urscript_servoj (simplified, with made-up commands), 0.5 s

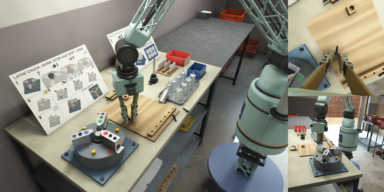R joints -45 42 104 0 34 81, 569 548 35, 0 0 -100, -59 -81 0, 22. Torso joints 77. Base. Camera 94 1133 701, 45 -67 -58, -83 -56 1
servoj([-0.7940, 0.7331, 1.8128, 0.0005, 0.5978, 1.4186])
rq_move(224)
set_torso([0.077])
set_base([0.000, 0.000, 0.0000])

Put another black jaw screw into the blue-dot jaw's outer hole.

servoj([-0.7939, 0.7311, 1.8110, 0.0005, 0.6035, 1.4187])
rq_move(255)
set_base([0.000, 0.000, -0.0003])
